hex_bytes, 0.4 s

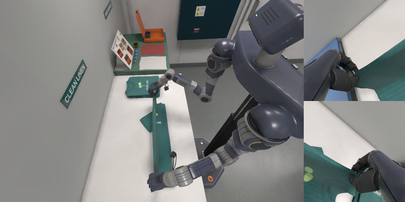R -24 856 745, -3 100 0, -100 -3 0, 0, tips 17 44 122, 21 60 126, 4 58 125, -12 54 122, -28 54 110. L -19 863 128, -2 100 -1, 100 2 0, 0, tips 16 -45 122, 20 -60 126, 4 -58 125, -13 -53 122, -28 -55 109. Base. Camera 1030, -4 78 62, 100 5 0

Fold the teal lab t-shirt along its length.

7FD68D54A72F805805FFF8008008008008008008008008008008008008008008007F397B5638EB820815FFF800800800800800800800800800800800800800800800800800800
